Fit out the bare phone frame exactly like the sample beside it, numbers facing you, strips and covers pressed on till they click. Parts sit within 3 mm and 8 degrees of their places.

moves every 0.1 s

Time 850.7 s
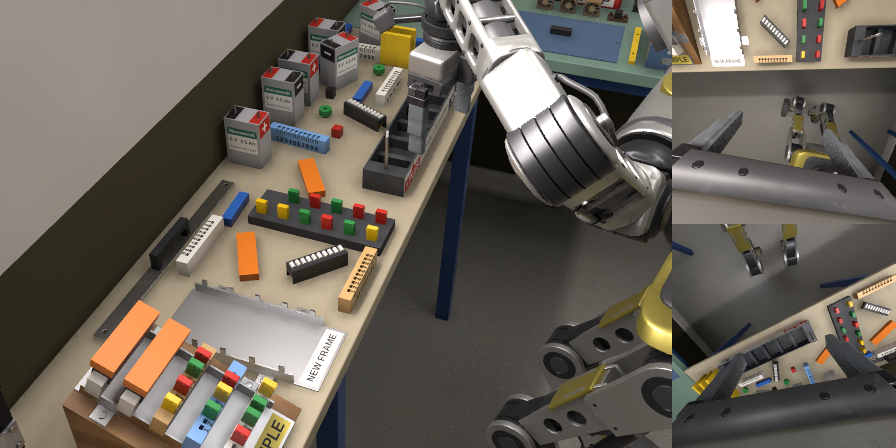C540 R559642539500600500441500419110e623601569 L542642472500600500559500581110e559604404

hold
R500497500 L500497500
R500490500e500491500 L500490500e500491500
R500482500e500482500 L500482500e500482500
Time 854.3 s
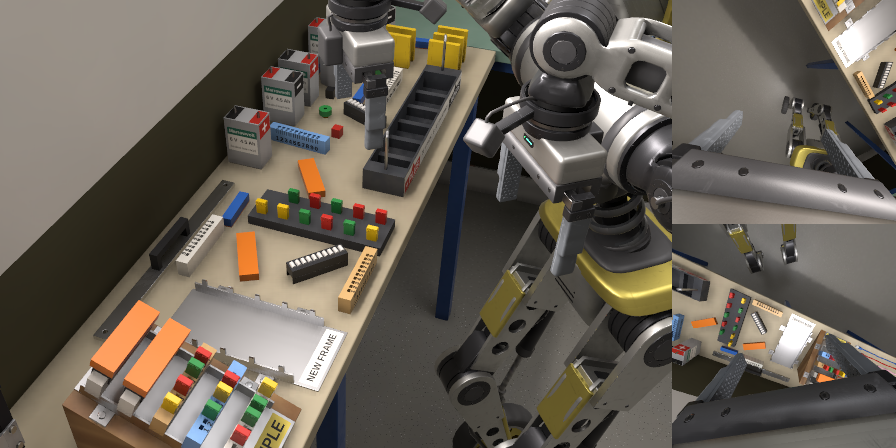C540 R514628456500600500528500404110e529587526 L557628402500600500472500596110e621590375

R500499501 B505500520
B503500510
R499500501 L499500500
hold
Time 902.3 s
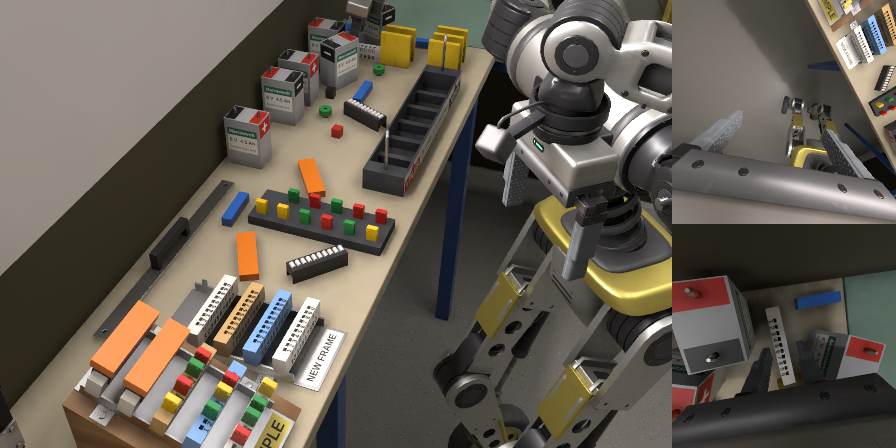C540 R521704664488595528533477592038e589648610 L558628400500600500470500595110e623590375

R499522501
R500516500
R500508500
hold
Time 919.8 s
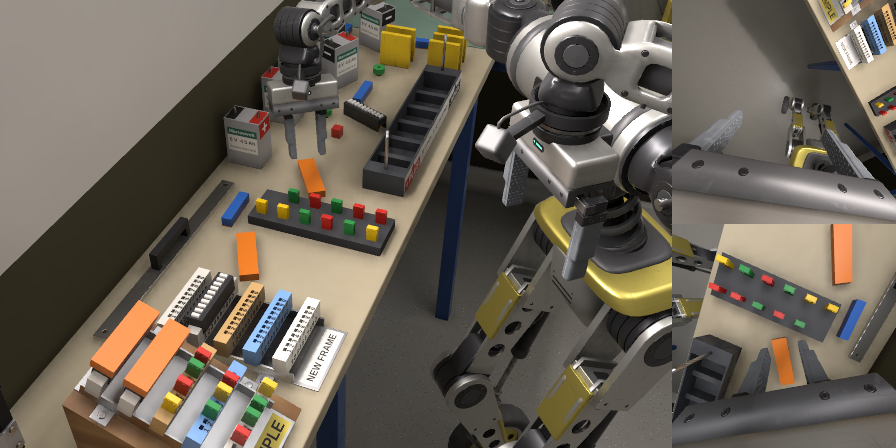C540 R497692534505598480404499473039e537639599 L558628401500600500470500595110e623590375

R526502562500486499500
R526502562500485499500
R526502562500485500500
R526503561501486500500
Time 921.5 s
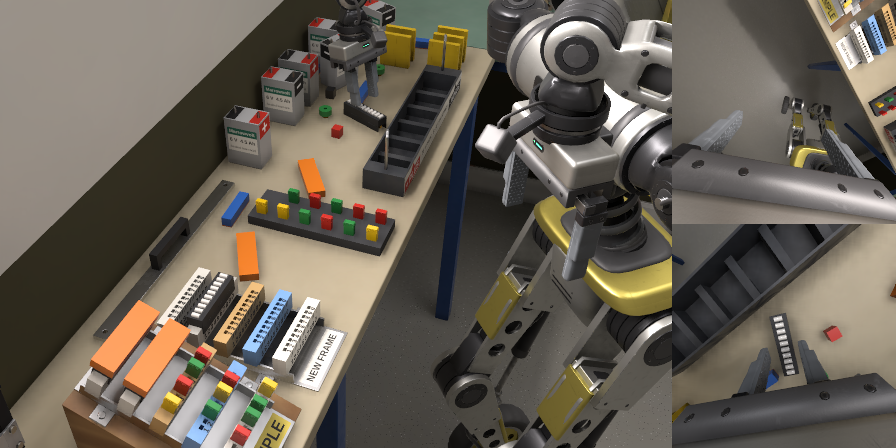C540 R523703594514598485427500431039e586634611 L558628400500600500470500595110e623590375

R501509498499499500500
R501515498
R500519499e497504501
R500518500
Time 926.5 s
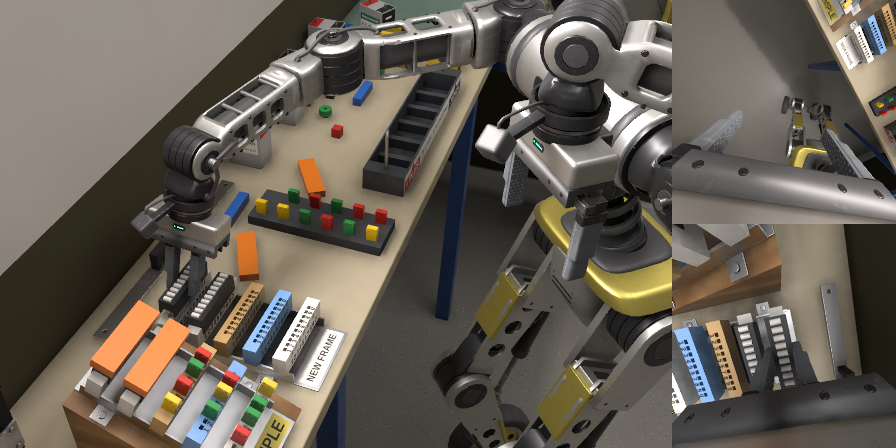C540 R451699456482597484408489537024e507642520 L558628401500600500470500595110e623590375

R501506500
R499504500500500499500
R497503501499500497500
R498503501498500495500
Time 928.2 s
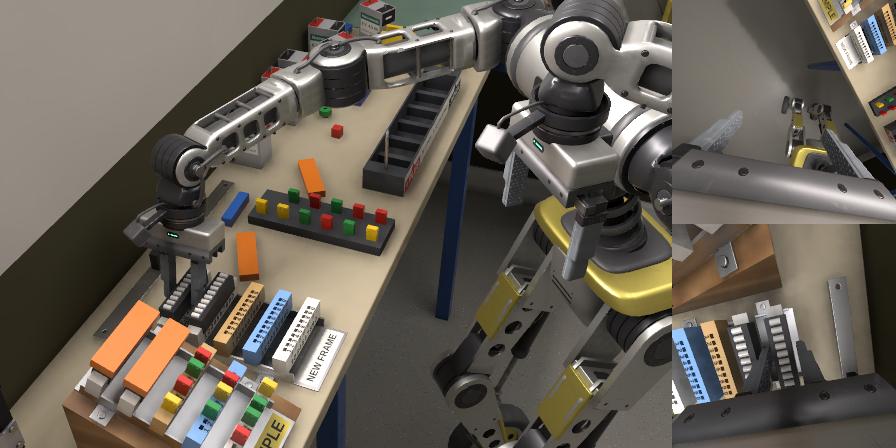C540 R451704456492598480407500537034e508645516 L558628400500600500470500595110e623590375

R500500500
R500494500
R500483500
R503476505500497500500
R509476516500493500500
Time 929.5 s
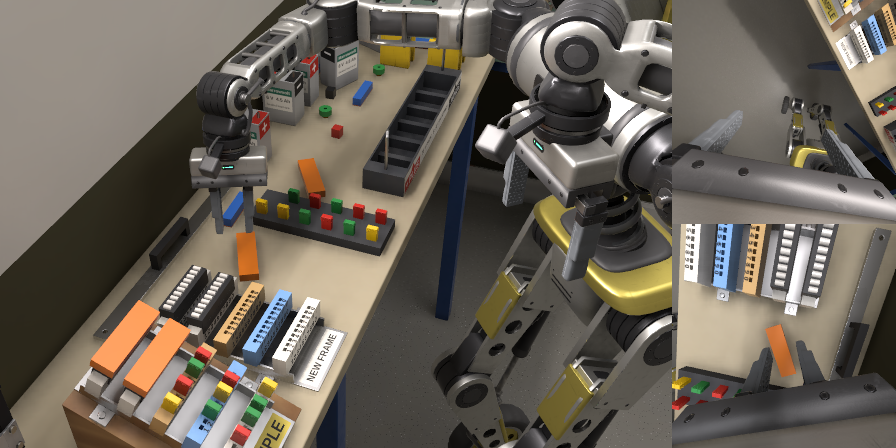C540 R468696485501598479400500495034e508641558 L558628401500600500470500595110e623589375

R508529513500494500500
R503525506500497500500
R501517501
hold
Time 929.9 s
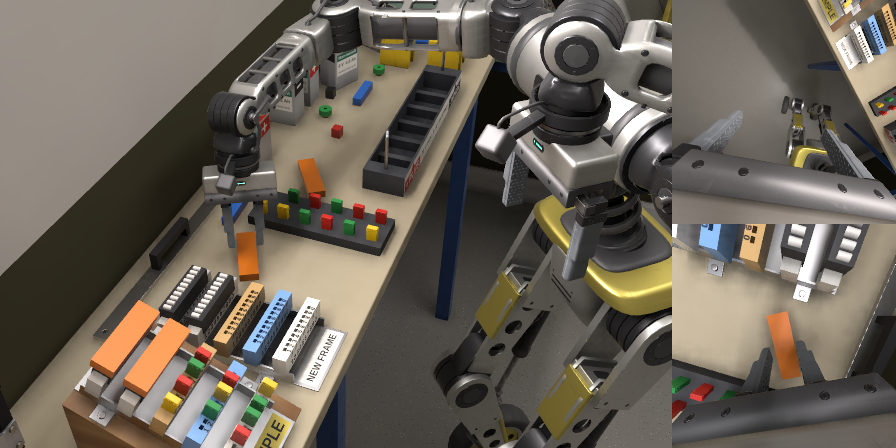C540 R471707490503598479401500487034e509646561 L558628400500600500470500595110e623589375

R500501500
hold
hold
hold
R500508500500500500512
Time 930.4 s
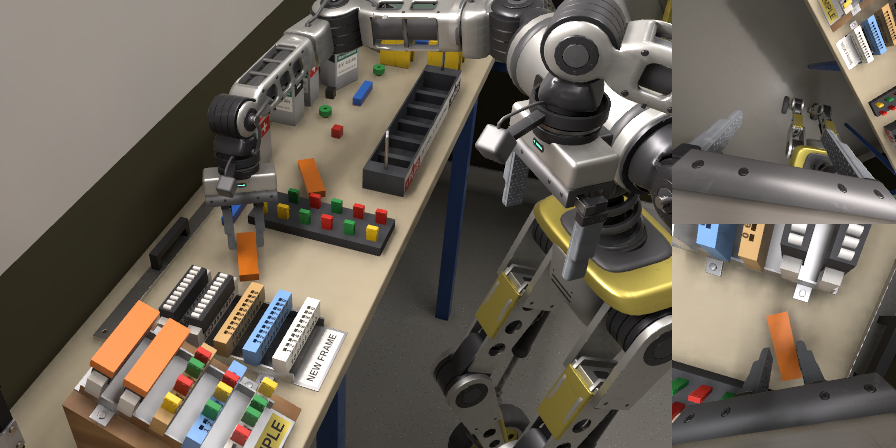C540 R471708490502598479401500487035e509646561 L558628400500600500470500595110e623589375

R500516500
R500517500
R499511500501500500500
R500506500
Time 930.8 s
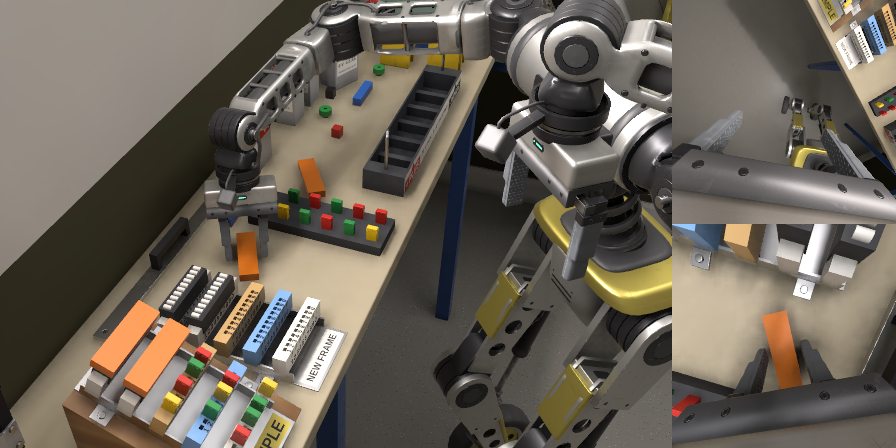C540 R471714490503598480401500487046e509648560 L558628401500600500470500595110e623589375

hold
hold
hold
R500500500500500500460
R500500500500500500460
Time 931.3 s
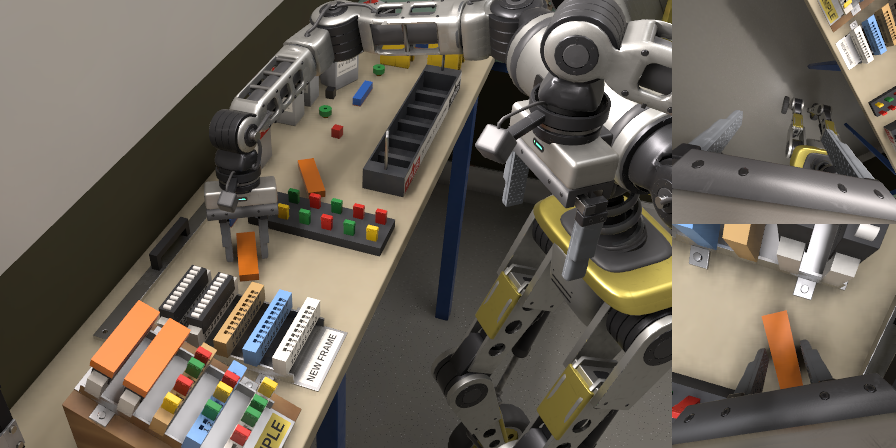C540 R471714490503598480401500487032e509649560 L558628400500600500470500595110e623589375

R500500500500500500468
hold
R500494500
R500483500
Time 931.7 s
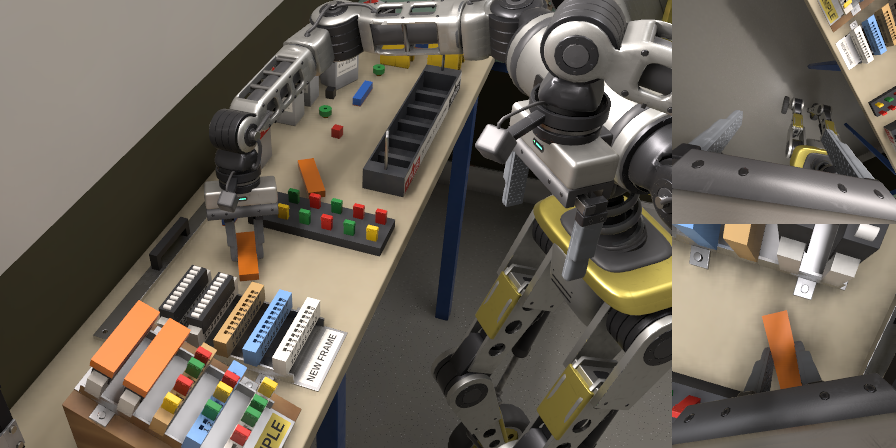C540 R471713490503598480401500487030e509648560 L558628400500600500470500595110e623589375

R499469497499501500500
R498458493500503500500
R496456484500506500500
R494461473500510500500
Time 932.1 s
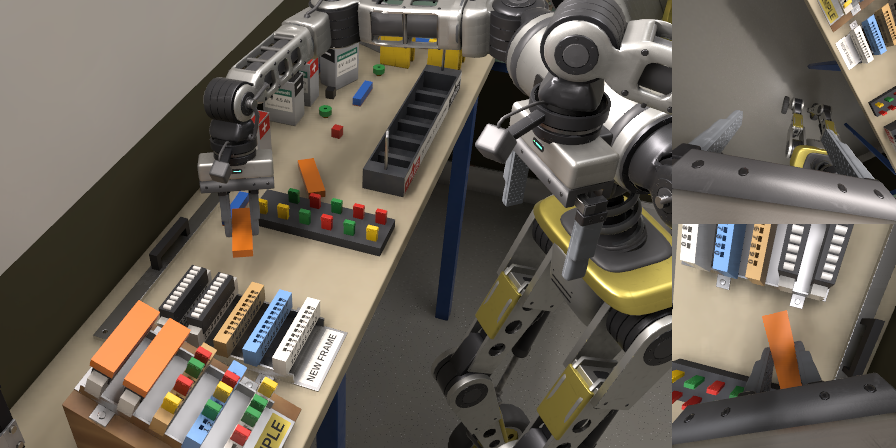C540 R470697487502598479400500492030e508642558 L558628401500600500470500595110e623589375

R491472465500514500500
R490484458500516500500
R489494455500517500500
R489499455500517500500
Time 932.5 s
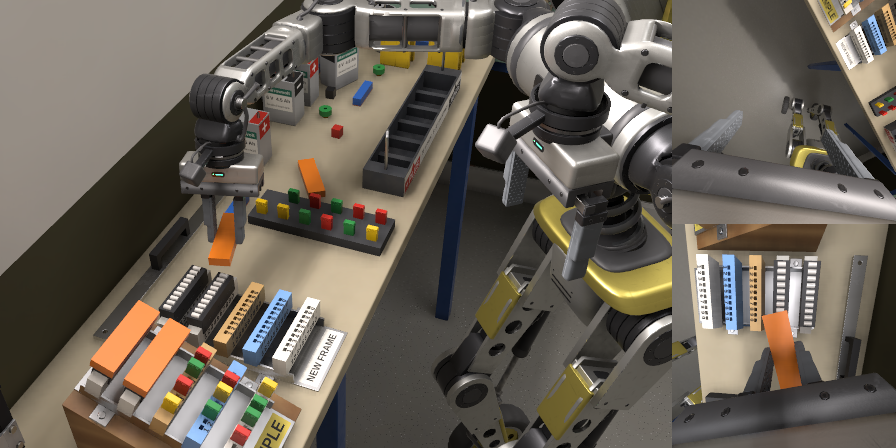C540 R465689470498598480401501515030e505638542 L558628401500600500470500595110e623589375

R489501458500517501500
R490503461500515501500
R493507471500511501500
R496513485500506501500
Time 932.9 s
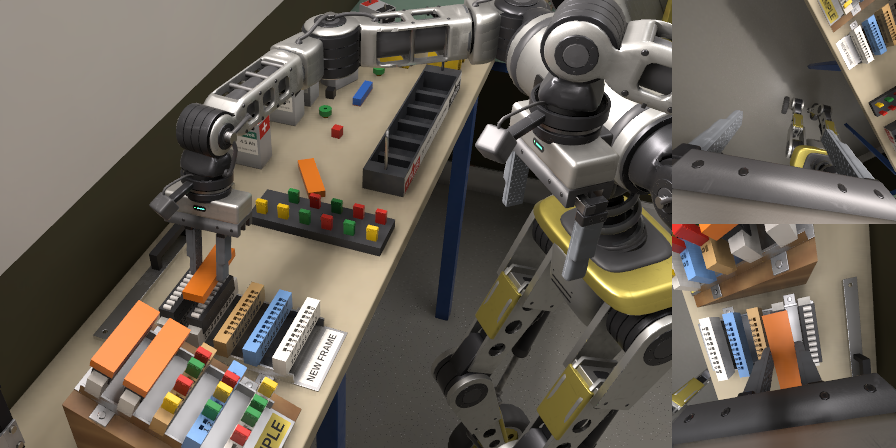C540 R461691453493598481407500536030e506638523 L558628400500600500470500595110e623589375

R498513496
R499508500
hold
hold
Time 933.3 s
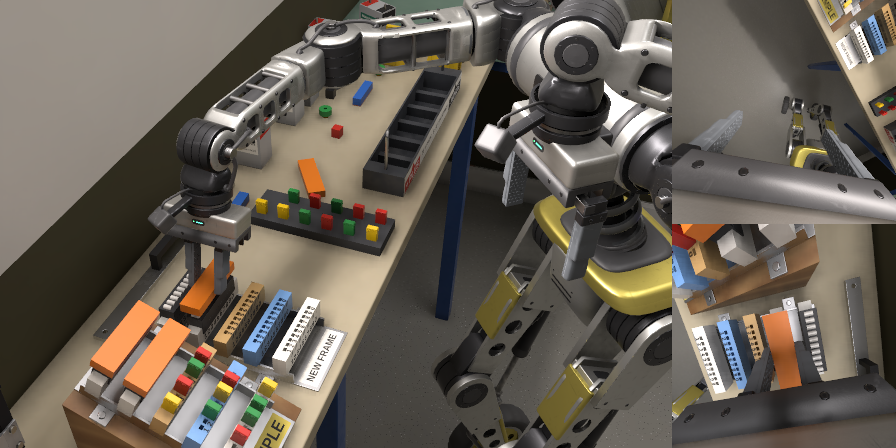C540 R461694452492598481407500537030e506640522 L558628400500600500470500595110e623589375

hold
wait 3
R502503501500500506500
R503507501501500510500e497496514
R503508501501500508500
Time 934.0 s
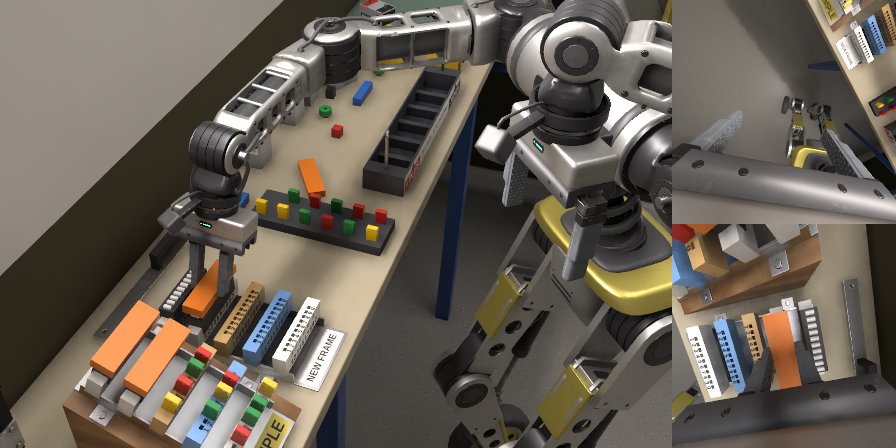C540 R461696453484597482408492537030e506639525 L558628401500600500470500595110e623590375

R501506500
R498504499500500499500
R497503499500500497500
R498503499499500494500
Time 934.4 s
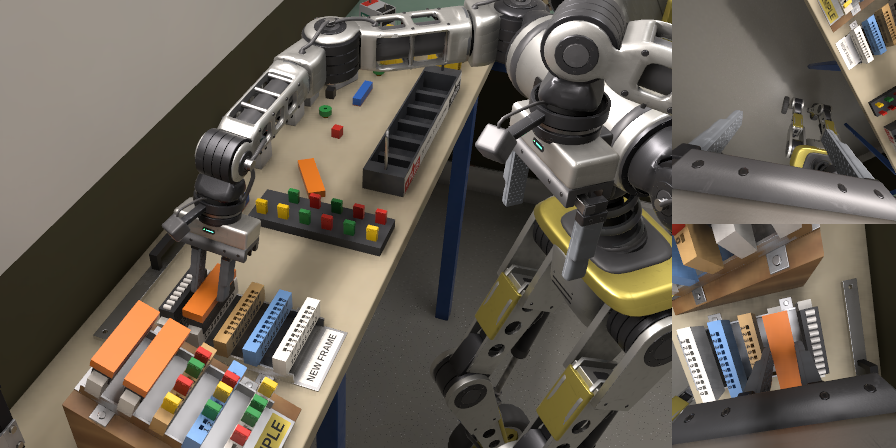C540 R461698452483597482408491537030e506640524 L558628401500600500470500595110e623590375

R499504500499500493500
R500510500499500494500
R500516499499501497500
R500517499500500499500
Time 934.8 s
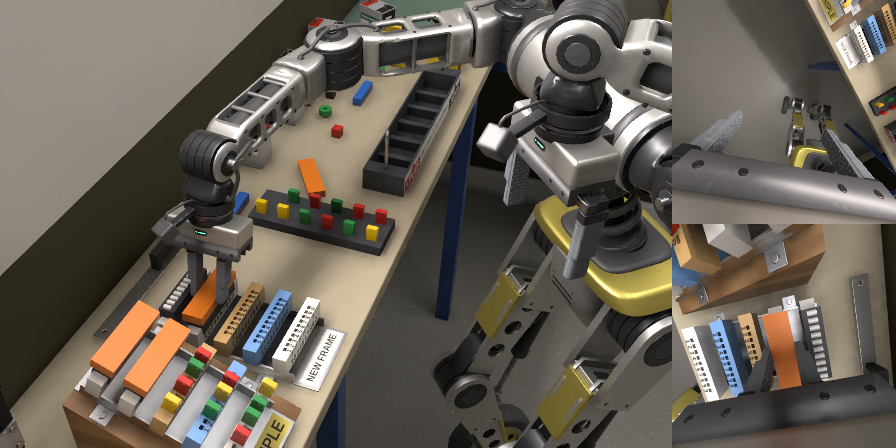C540 R461699452492598480407500538030e506641522 L558628401500600500470500595110e623590375

hold
R500510500501500499500
R500503500
R500501500
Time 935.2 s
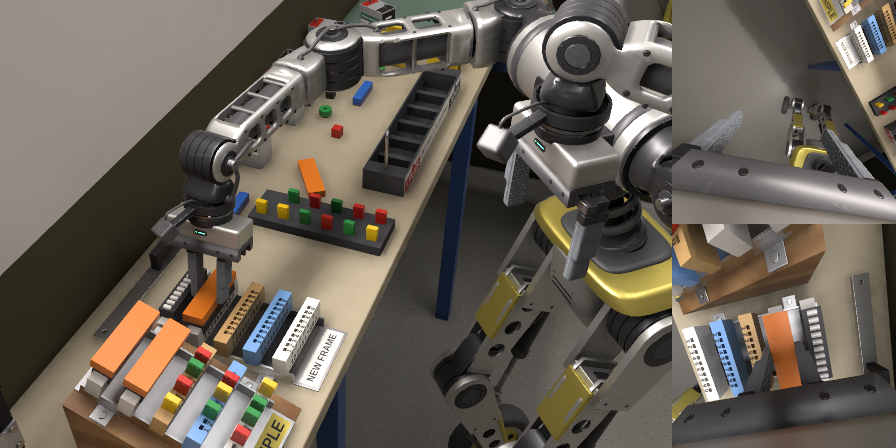C540 R461699452492598480407500537030e506641522 L558628401500600500470500595110e623590375

hold
hold
R501501500500500500510
R501501500500500500506
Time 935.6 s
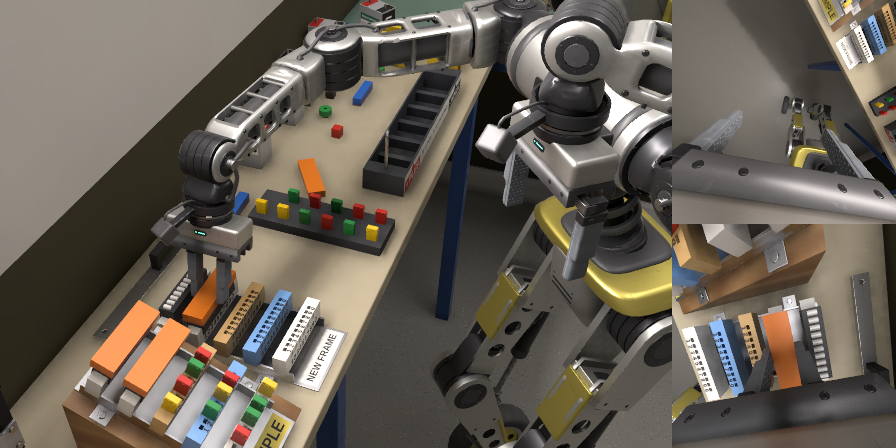C540 R461699452492598481407500537030e506641522 L558628401500600500470500595110e623590375

hold
hold
hold
hold
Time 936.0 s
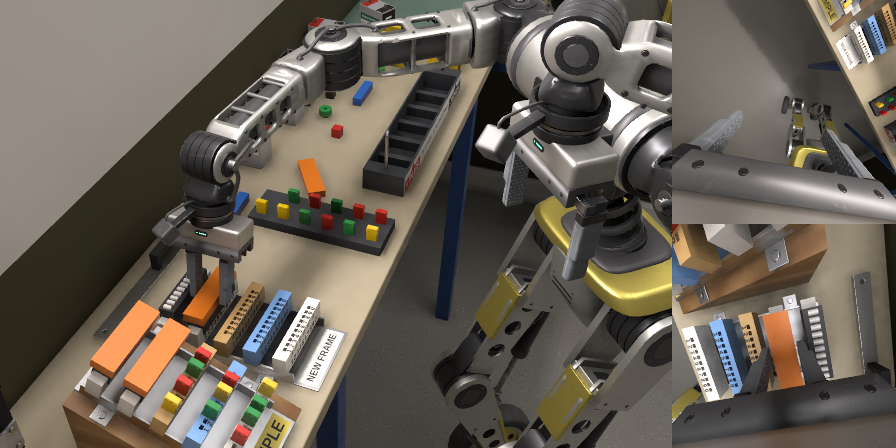C540 R461699452492598481407500537036e506641522 L558628400500600500470500595110e623590375

R500492502
R501479504
R506475517500497500500
R514483538500492500500
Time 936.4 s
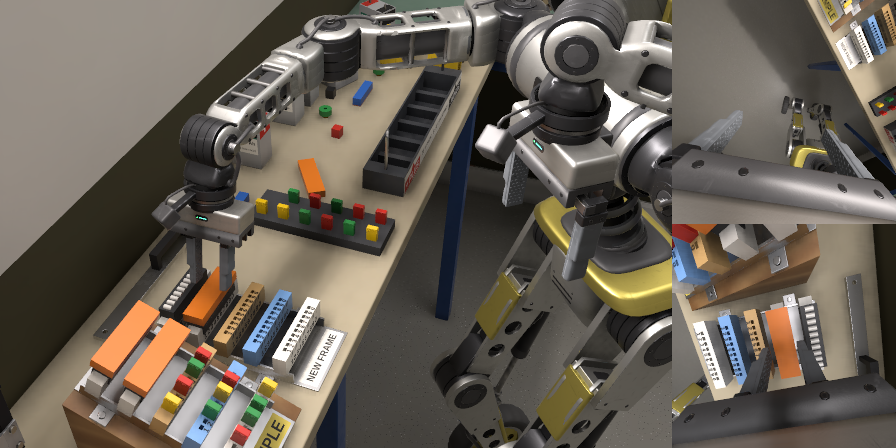C540 R462693455493598481407500536036e506638527 L558628400500600500470500595110e623590375

R519491555500490500500
R523496561500489499500
R524498562500488499500
R524499564500488500500
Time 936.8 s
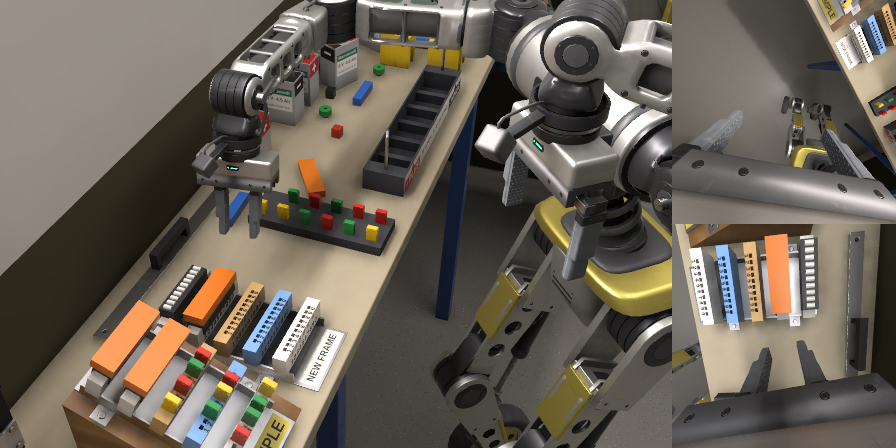C540 R471690477495598480403500523036e507637555 L558628401500600500470500595110e623590375

R525500565500488500500
R525501564500487499500
R525502564501487499500
R524504564501488499500
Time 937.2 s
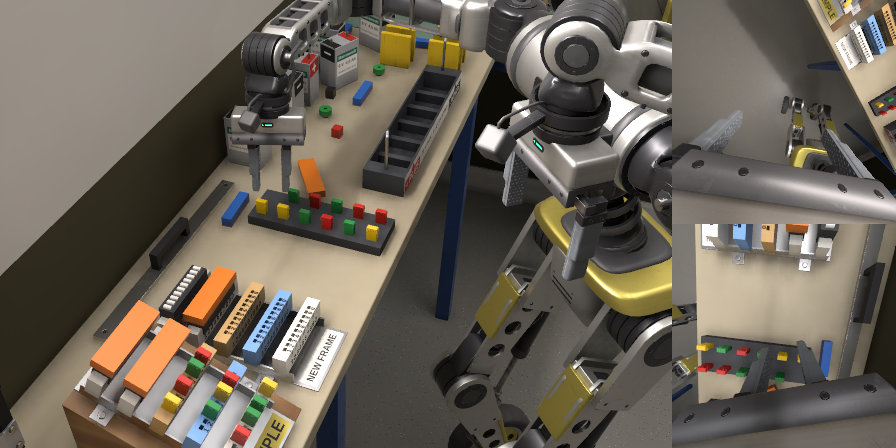C540 R483690507499598479400499502036e519638581 L558628400500600500470500595110e623590375

R524507564500488499500
R524511563500488499500
R522517558500489500500
R518526548500491500500
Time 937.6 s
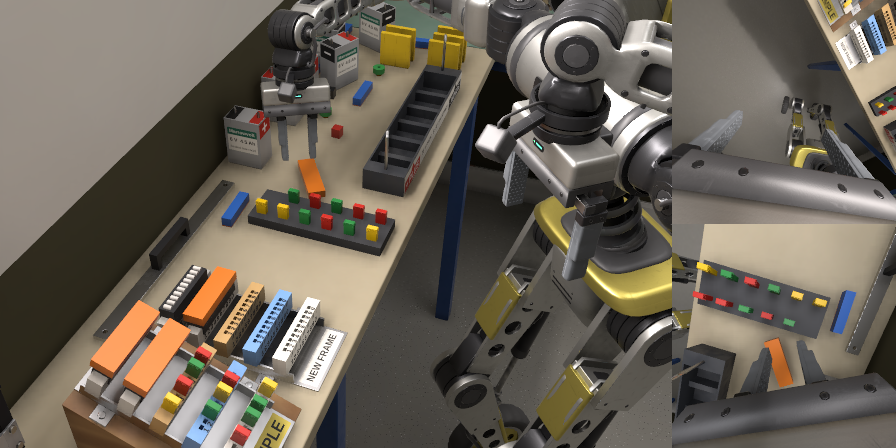C540 R493695534503598479401499485036e539639600 L558628401500600500470500595110e623590375

R513532534501493499500
R507531517
R502524506
R500512501500500500500
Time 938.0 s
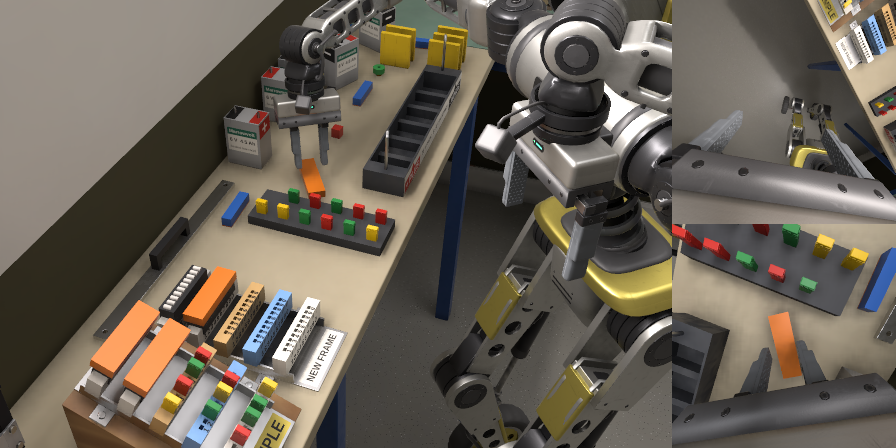C540 R497707543505598480402500479036e545640603 L558628400500600500470500595110e623590375

hold
hold
hold
hold
R500508499500500500510
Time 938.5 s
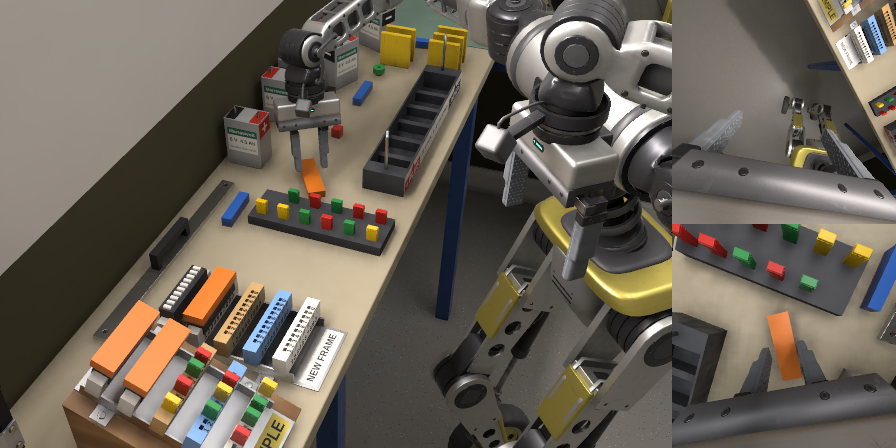C540 R497708543505598479402500479037e545640603 L558628401500600500470500595110e623590375

R499516499
R499517500
R500512501
R501506500
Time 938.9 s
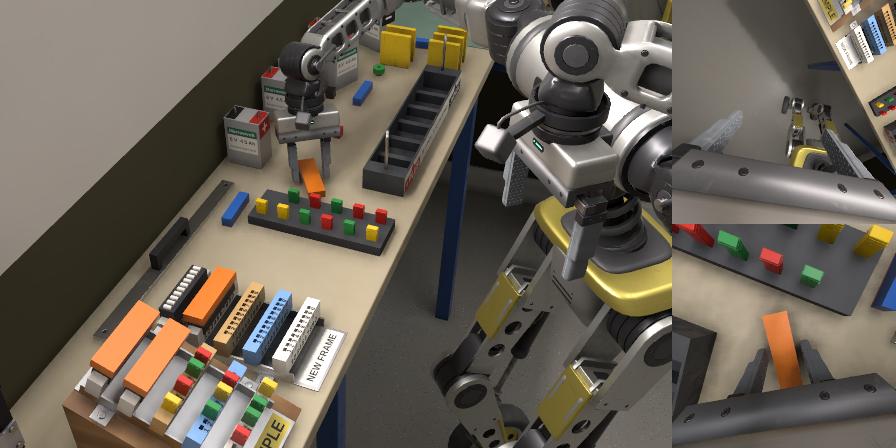C540 R497714543505598479402500479046e544641603 L558628401500600500470500595110e623590375

hold
hold
hold
R500500500500500500460
R500500500500500500460
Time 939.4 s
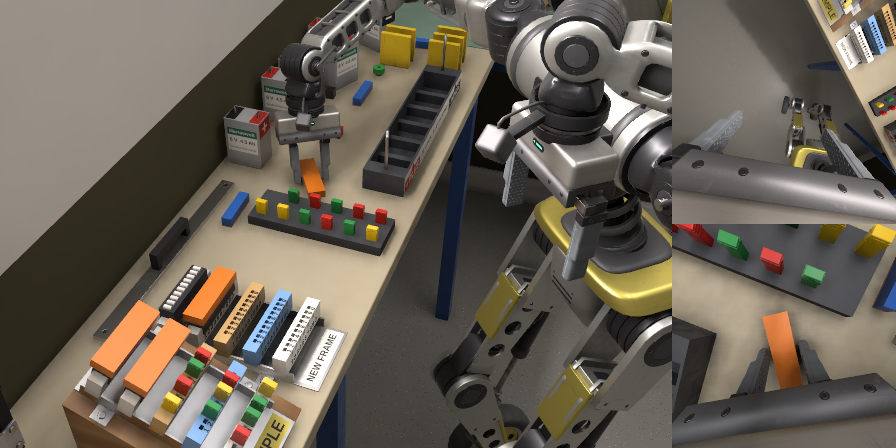C540 R497714543505598479402500479030e544642603 L558628401500600500470500595110e623590375

R500500500500500500470
hold
R500492500
R499479500
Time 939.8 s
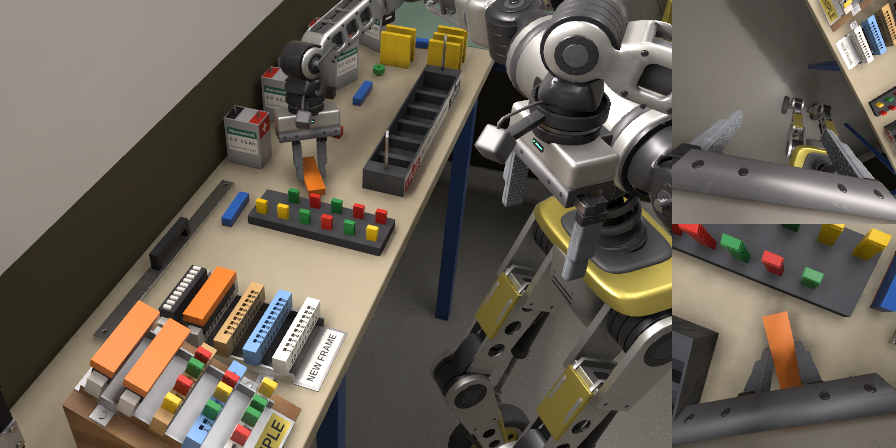C540 R497712543505598479402500479030e544641603 L558628401500600500470500595110e623590375

R496465493500502501500
R490455482500504500500e487493494
R484455469500506500500e474492485
R478464458500508500500
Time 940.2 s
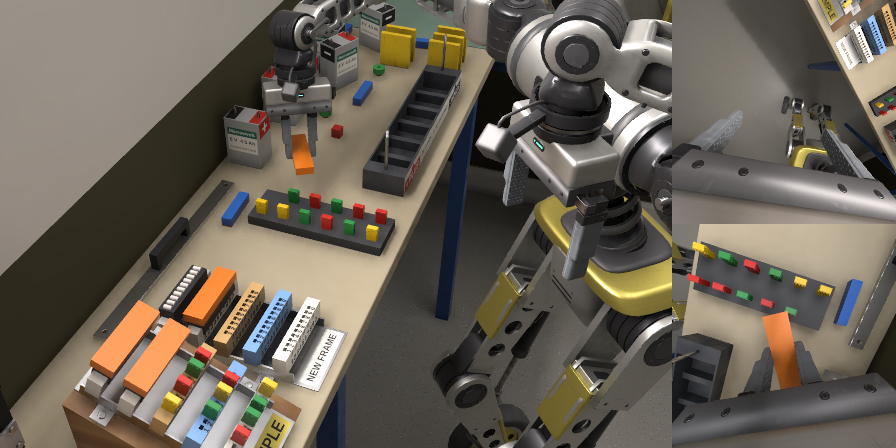C540 R491694533503598479401500486030e539639600 L558628401500600500470500595110e623590375

R475476451500509500500
R473484447500510500500
R472490446500511500500
R472494445500511500500
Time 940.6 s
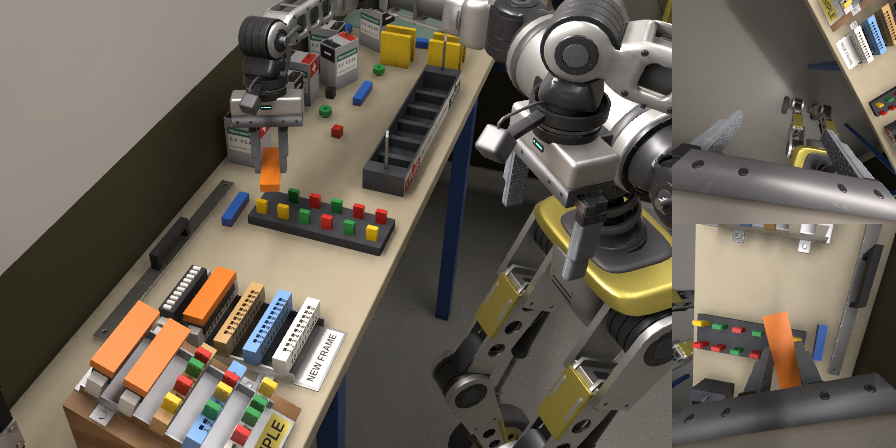C540 R479687511500598480400501501030e521637584 L558628401500600500470500595110e623590375

R472498445500511501500e469496451
R471500445500511501500e473495448
R471501445499511501500
R471501445499511501500
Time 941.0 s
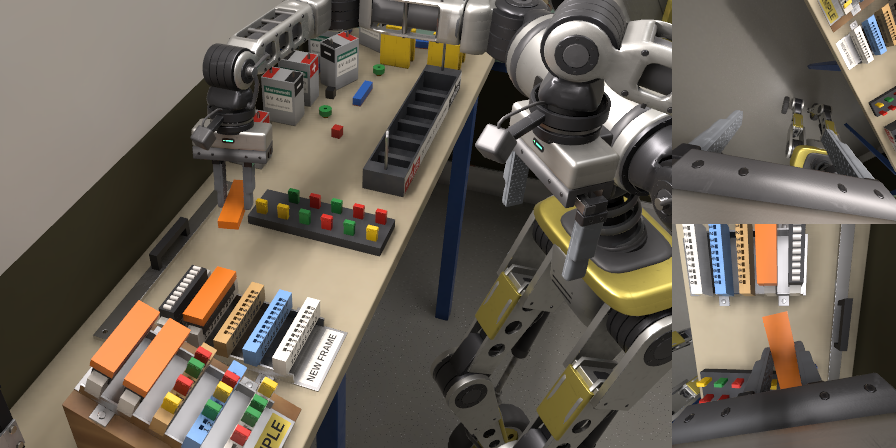C540 R467687487497598480402501518030e509636561 L558628400500600500470500595110e623590375

R471502446500511501500
R471503446500511501500
R473505449500510501500
R476506456500508501500
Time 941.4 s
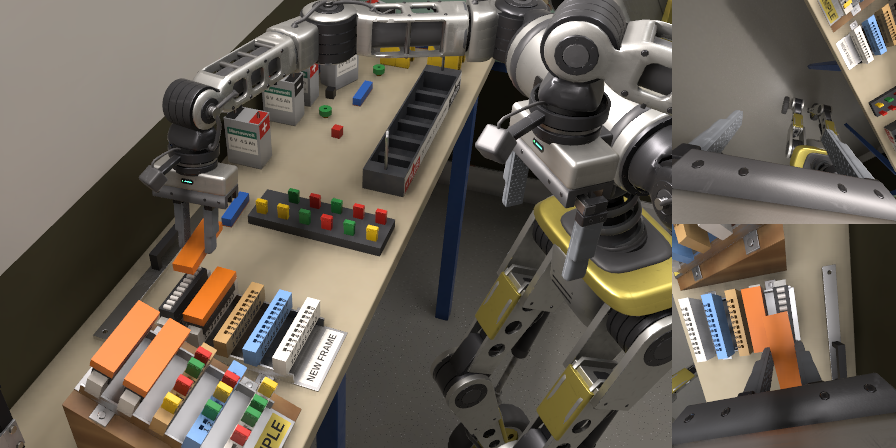C540 R455688464494598481405501532030e505636533 L558628400500600500470500595110e623590375

R480508466500507501500
R487514480
R494518491499502501500
R497513499
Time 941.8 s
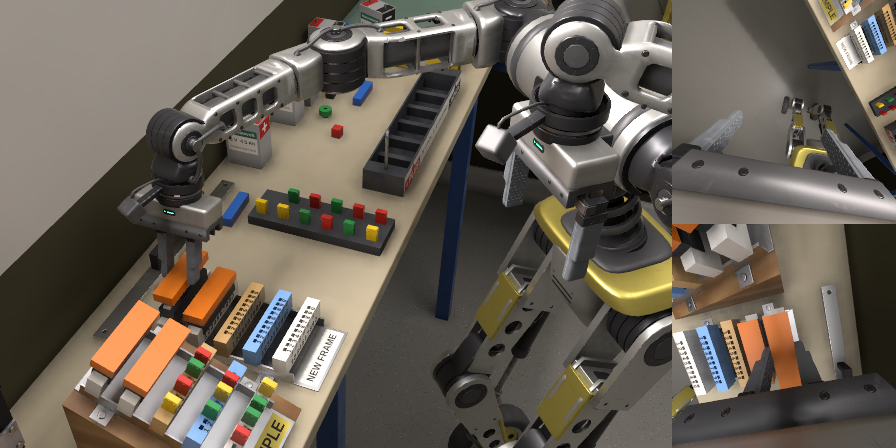C540 R451694456492598481407500538030e508639516 L558628400500600500470500595110e623590375

hold
hold
R500500500
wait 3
R501504500501500506500
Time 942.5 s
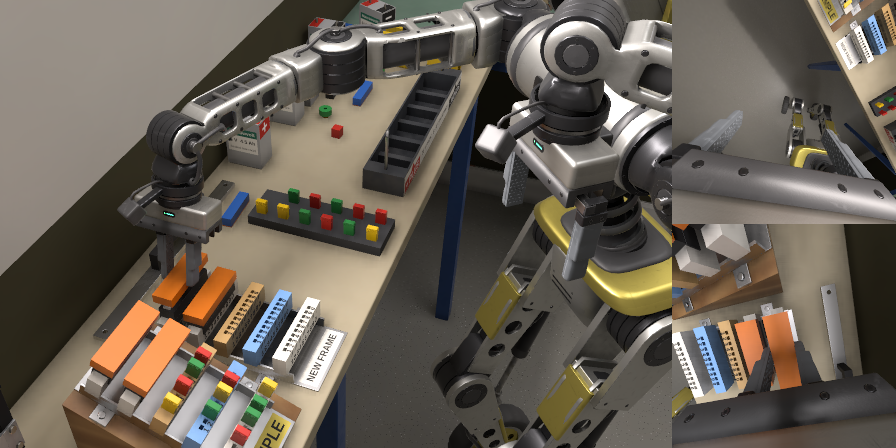C540 R450694456492598480407500538030e508639516 L558628400500600500470500595110e623590375

R502508500502500511500
R502509501501500508500
R501506500
R498504499
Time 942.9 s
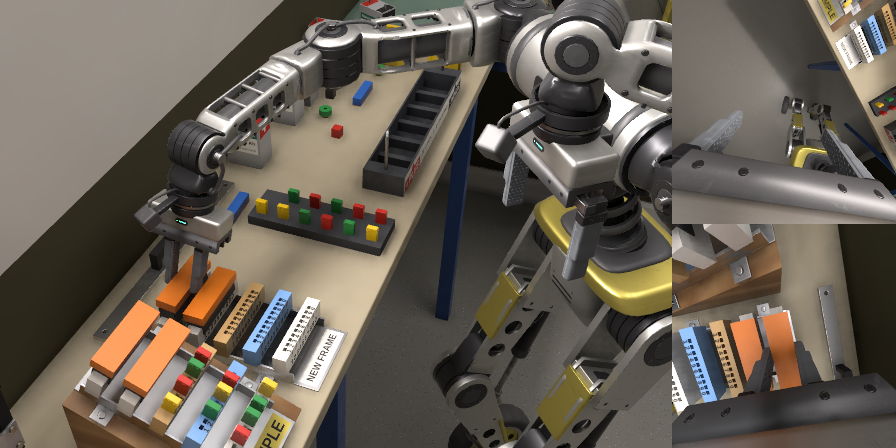C540 R451697456482597482408490538030e506640522 L558628401500600500470500595110e623590375

R496503499500500498500
R498503499499500494500
R499504500499500493500
R500510500499500494500
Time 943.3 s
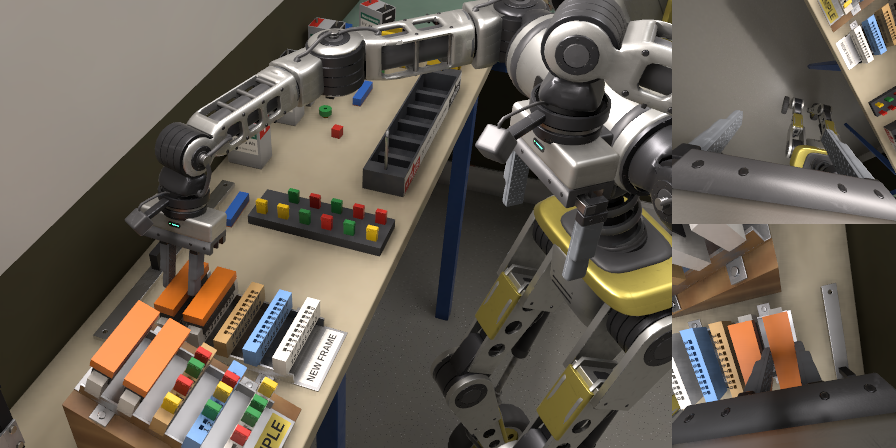C540 R450699456489598481407497537030e508641517 L558628401500600500470500595110e623590375

R500516499500500497500
R500517499
hold
R500510500
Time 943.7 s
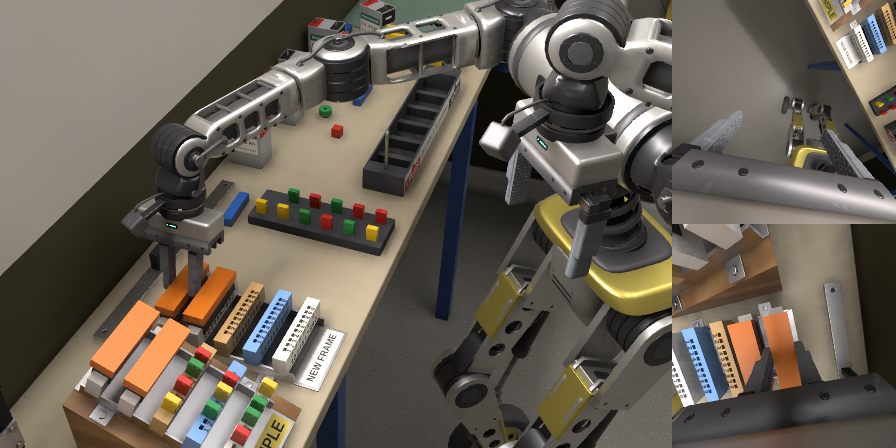C540 R450699456491598480407499538030e508642515 L559628401500600500470500595110e623590375

R500503500
R500501500
hold
hold
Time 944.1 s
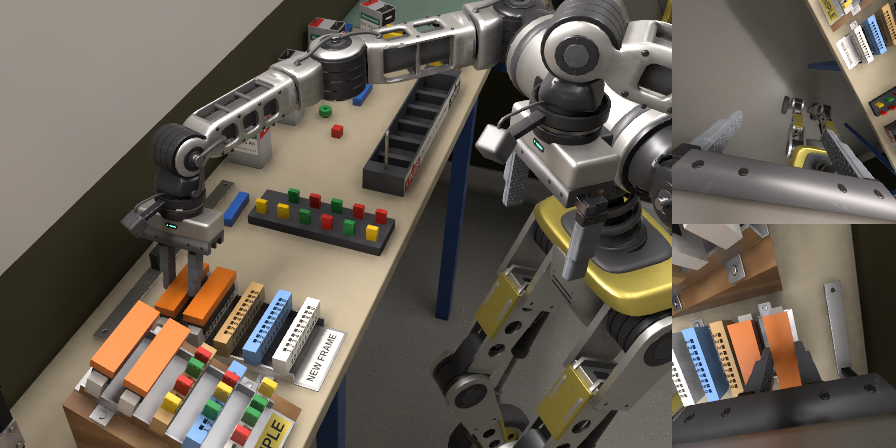C540 R450699456492598481407499537030e508642516 L558628401500600500470500595110e623590375

hold
R500501500500500500510
R500501500500500500506
hold
hold
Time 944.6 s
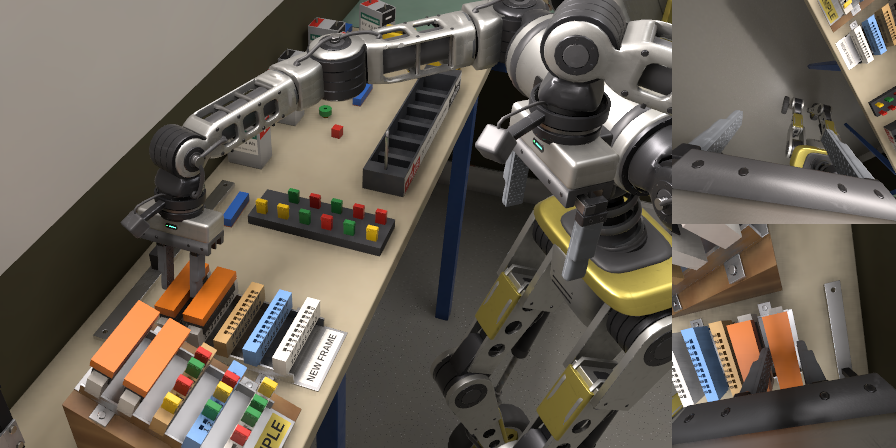C540 R450700456492598481407500537036e508642516 L558628400500600500470500595110e623590375

R500498500
R501487501
R504476503
R514478510501500499500
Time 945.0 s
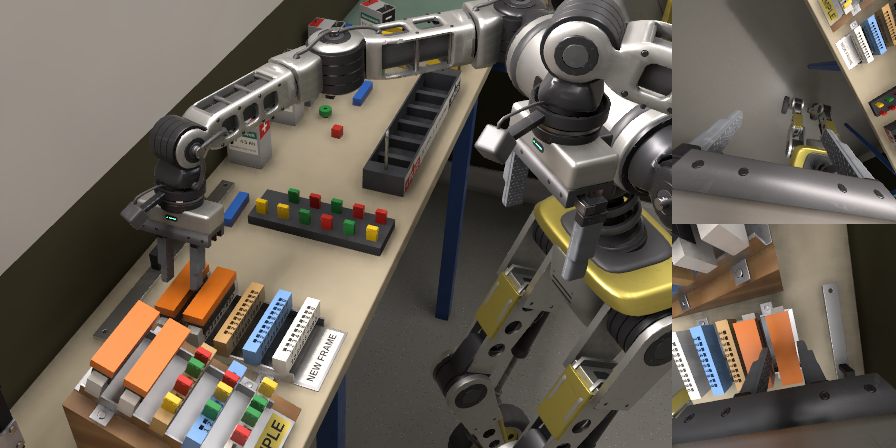C540 R451694457491598481407499537036e507639518 L558628400500600500470500595110e623590375

R525488517502500499500
R530494521503500499500
R537496526503500498500
R546498532503500498500
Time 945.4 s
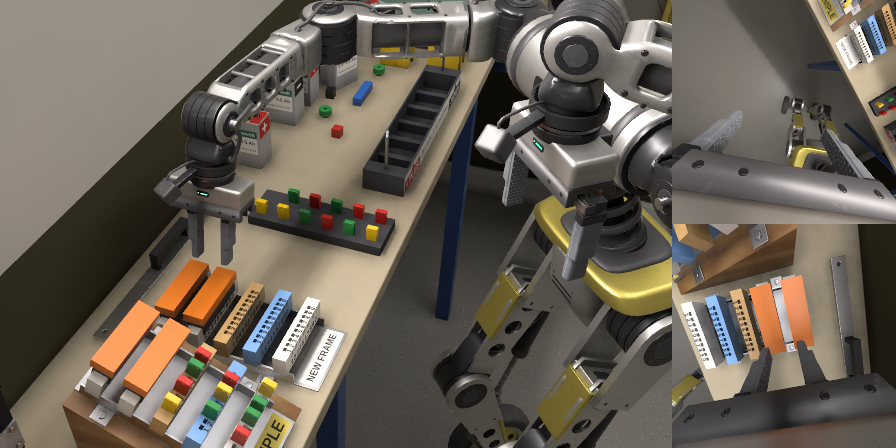C540 R464690465493599484407499537036e505636536 L558628400500600500470500595110e623590375

R551499536504500498500
R552499536504500498500
R551500535504500497500e508492540
R552501536504500497500e509495535
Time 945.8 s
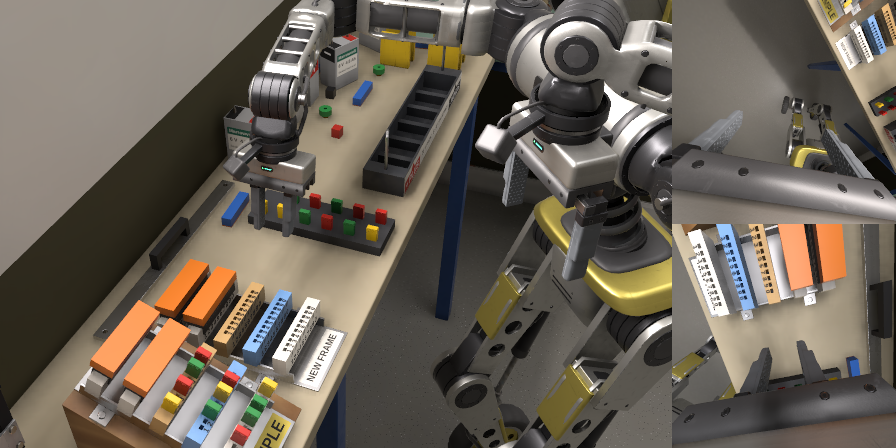C540 R486690480495599489407499538036e507634556 L558628400500600500470500595110e623590375

R552501536504500497500e511497535
R552502536504500498500
R551504535505500498500
R551506535505500497500
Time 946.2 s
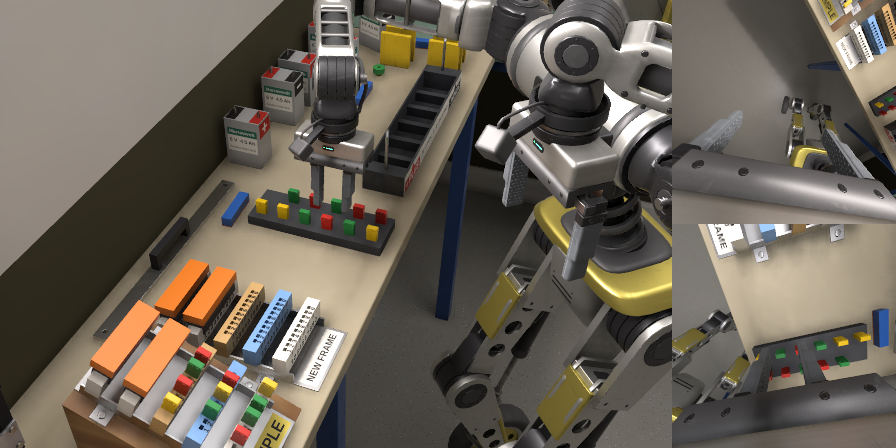C540 R508691495497600495407499538036e513633570 L558628401500600500470500595110e623590375

R547511533504500497500
R541516529503500498500
R528520519
R513523508502500499500
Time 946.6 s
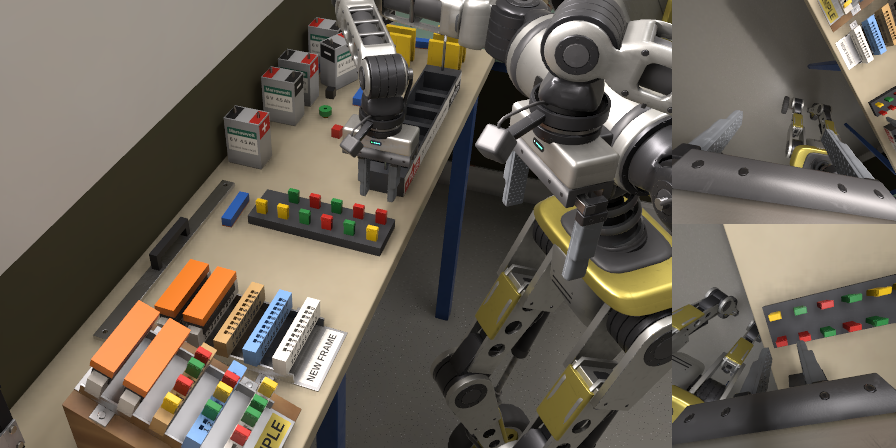C540 R525697507499600499407500538036e518636579 L558628401500600500470500595110e623590375

R503517502
R500507500
hold
R500500500
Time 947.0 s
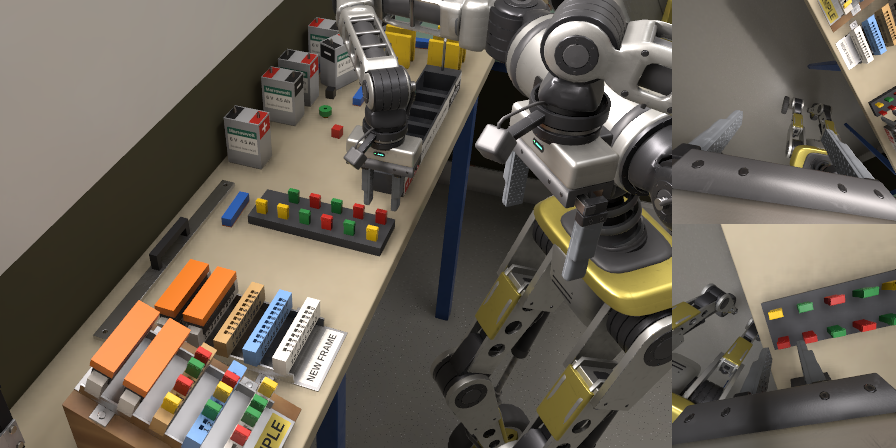C540 R526701507500600501407500538036e517639578 L558628401500600500470500595110e623590375

hold
hold
R500509499499500500494e500501499
R500518499
R500519500
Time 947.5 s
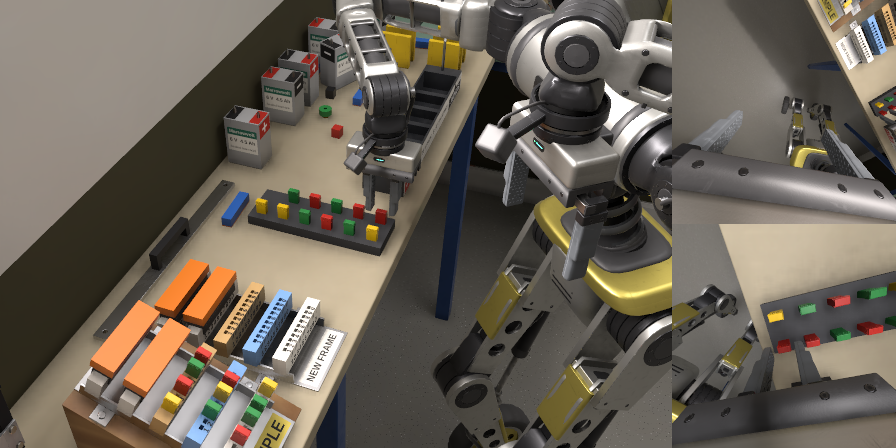C540 R526705507500600500407500538030e517640578 L558628401500600500470500595110e623590375

R500514500
R500507500
hold
hold
